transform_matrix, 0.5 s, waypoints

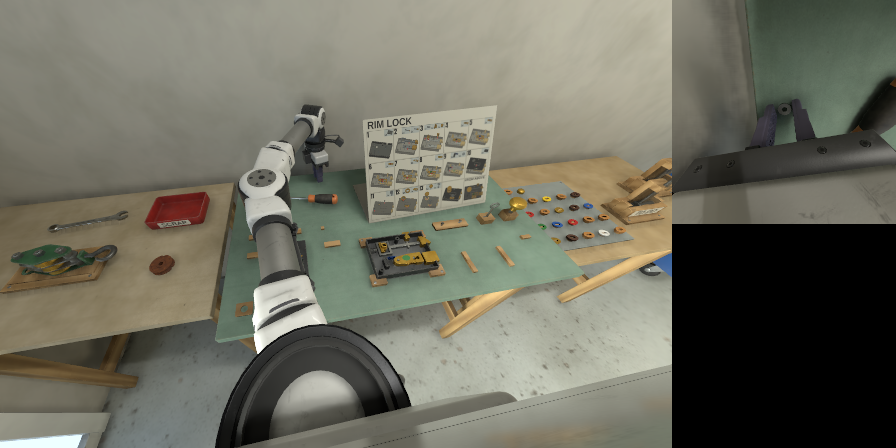R 933 -65 14, 0 -1 -100, -97 -26 0, 23. Base. Head -10 50. Camera 246 -13 548, 63 -11 -77, -17 -99 0
matrix: 0.261 -0.965 -0.001 0.933 -0.965 -0.261 -0.014 -0.065 0.013 0.005 -1.000 0.014; gripper: 0.023
base: 0.000 0.000 0.000
head: -0.173 0.871

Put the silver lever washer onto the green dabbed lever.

matrix: 0.248 -0.969 0.003 0.933 -0.969 -0.248 -0.008 -0.065 0.008 -0.001 -1.000 0.039; gripper: 0.000
head: -0.186 0.868
